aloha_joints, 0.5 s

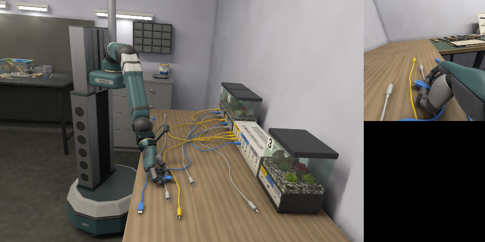R joints 49 79 58 -14 59, 615 -576 -1, 72 -3 -69, -4 -100 1, 2, tips 18 35 105, 18 60 106, 6 44 66. Torso joints 659. Base. Camera 833 -1240 491, -25 90 -35, 95 29 8
[0.850, 1.384, 1.019, -0.250, 1.035, 0.02, 0.018, 0.035, 0.105, 0.018, 0.060, 0.106, 0.006, 0.044, 0.066, 0.659, 0.000, 0.000, 0.000]

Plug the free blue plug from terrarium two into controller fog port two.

[0.848, 1.393, 1.011, -0.244, 1.039, 0.00, 0.021, 0.057, 0.091, 0.023, 0.038, 0.093, 0.006, 0.045, 0.063, 0.659, 0.000, 0.000, 0.000]
